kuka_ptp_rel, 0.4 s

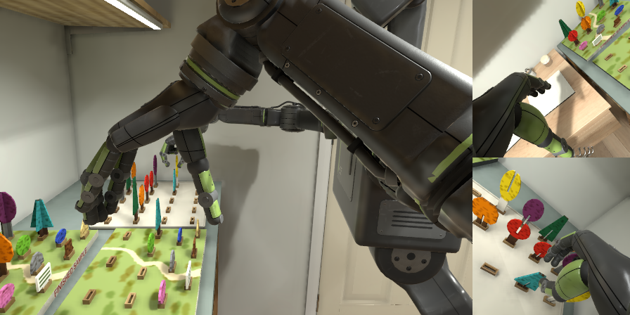R joints 77 66 -75 68 93 -47 -13, 606 -474 961, 14 3 -99, 97 18 14, 27, tips 15 26 124, 24 67 125, 6 68 125, -10 40 66, -22 40 59. L joints 113 89 -74 126 -89 92 -143, 358 359 1141, 0 0 -100, -100 0 0, 96, tips 15 12 123, 21 -106 124, 4 -106 125, -13 -107 122, -28 -104 102. Torso joints 408. Base. Camera 239 682 1282, 12 -96 -24, -99 -13 2

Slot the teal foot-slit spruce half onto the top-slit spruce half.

R: PTP_REL {A1 -2.61, A2 -0.03, A3 0.04, A4 -0.13, A5 0.45, A6 2.51, A7 -0.75}
R: GRIP(17.8)
R: SET_thumb({thumb_x 0.0, thumb_y 3.9, thumb_z 0.0})
R: SET_index({index_x 0.1, index_y -4.7, index_z 0.0})
R: SET_middle({middle_x 0.0, middle_y -5.5, middle_z 0.0})
